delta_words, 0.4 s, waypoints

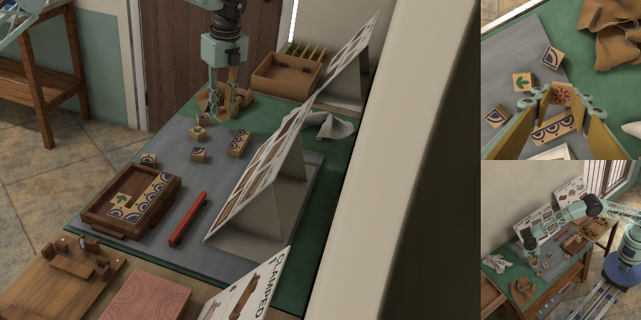R -7 721 1199, 1 100 0, 81 -1 58, 38. Base. Camera 1645, 5 61 79, 100 -7 0

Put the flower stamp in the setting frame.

R left 79 up 14 near 128 cw 20 close 11 B500500500
